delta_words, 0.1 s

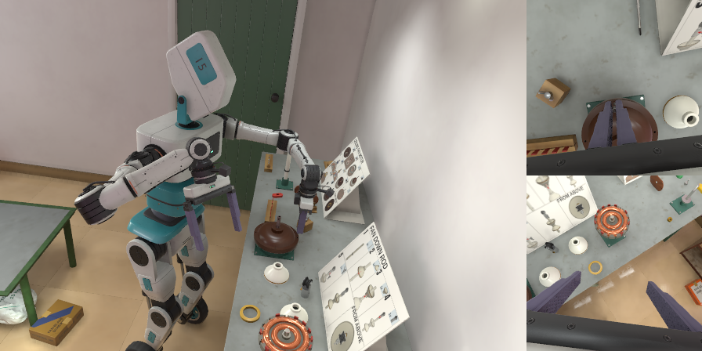R -46 704 894, 30 91 -28, -71 3 -70, 128. L 255 925 1265, 0 100 0, -8 0 -100, 8. Base. Camera 1024, 5 48 87, 99 -11 0

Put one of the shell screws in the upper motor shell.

R right 0 L right 1 down 14 close 8 B500500500
